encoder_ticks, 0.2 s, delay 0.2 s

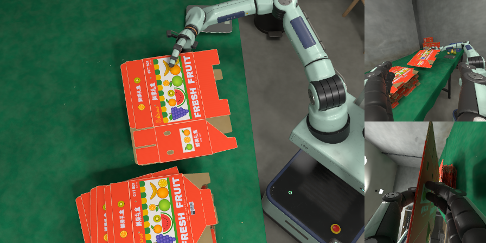R joints 126 59 90 88 8 70 51, 405 -718 253, 93 36 9, 11 -2 -99, 0, tips 0 -12 176, 15 8 176, -15 11 177. L joints 0 20 -11 88 23 122 -68, 546 118 422, -11 -99 -8, -99 12 -8, 152, tips 0 92 177, 15 -91 178, -15 -91 178. Torso joints 349. Camera 1142 10 1628, -37 -33 -87, -68 73 1
3482,2722,3073,3045,2142,2846,2633,0,0,-12,176,15,8,176,-15,11,177,2043,2280,1918,3050,2307,3437,1270,152,0,92,177,15,-91,178,-15,-91,178,349

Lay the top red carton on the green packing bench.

3491,2760,3017,2935,2010,3011,2577,0,0,9,165,15,-2,172,-15,-6,170,2043,2279,1917,3049,2307,3438,1271,152,0,92,177,15,-91,178,-15,-91,178,348
